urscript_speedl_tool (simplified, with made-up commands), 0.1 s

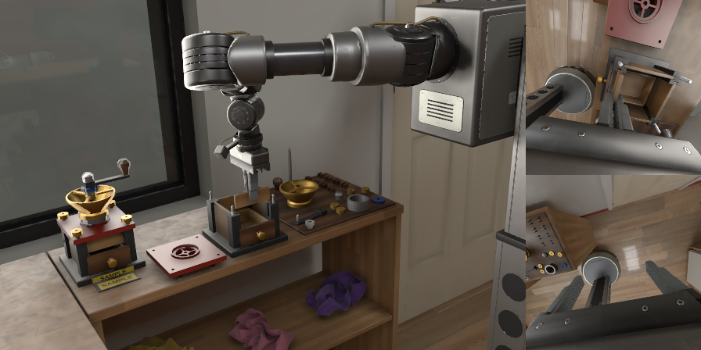R 531 307 1769, 0 100 0, 85 0 52, 110. L -54 537 1320, 1 100 0, -52 0 85, 5. Base. Camera 674, -2 35 94, 100 5 0

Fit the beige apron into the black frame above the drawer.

right: speedl(in_tool([0.000, 0.000, 0.000, 0.00, 0.00, 0.00]), a=5)
right: rq_move(0)
left: speedl(in_tool([0.000, -0.001, 0.006, 0.00, 0.00, 0.00]), a=5)
left: rq_move(255)
set_base([0.000, 0.000, 0.00])
